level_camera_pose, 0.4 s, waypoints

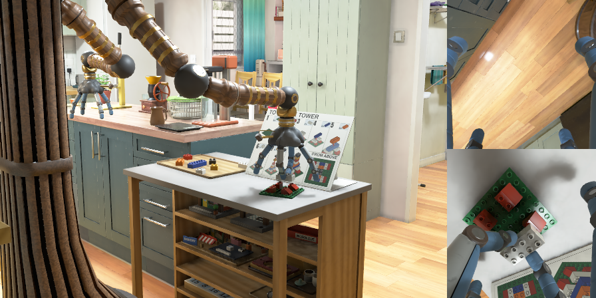R 228 464 1923, 0 100 0, 45 0 89, 25, tips 0 -22 178, 116 0 177, 0 23 178, -115 0 177. L -685 341 2752, 0 100 0, 64 0 -77, 195, tips 0 110 179, 110 0 179, 0 -110 179, -110 0 179. Base. Camera 529, 0 19 98, 100 0 0
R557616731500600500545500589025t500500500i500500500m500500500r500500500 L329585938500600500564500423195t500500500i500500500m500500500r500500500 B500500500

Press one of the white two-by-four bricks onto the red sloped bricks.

R557620731500600500545500589011t500517490m500475485
